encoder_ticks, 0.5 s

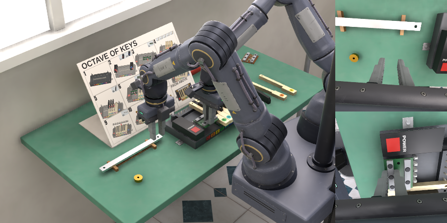R joints -32 49 22 100 -36 56 -15, 345 99 76, 0 0 -100, 100 0 0, 11. L joints 9 14 0 114 -26 52 3, 383 297 106, -1 0 -100, -6 -100 0, 25. Torso joints 469. Base. Camera -578 1160 1132, 59 -56 -59, -70 -72 -2
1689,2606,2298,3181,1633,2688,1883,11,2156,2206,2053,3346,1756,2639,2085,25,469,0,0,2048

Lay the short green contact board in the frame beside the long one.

1688,2613,2290,3193,1622,2664,1891,0,2154,2207,2054,3346,1756,2640,2087,25,469,0,0,2048
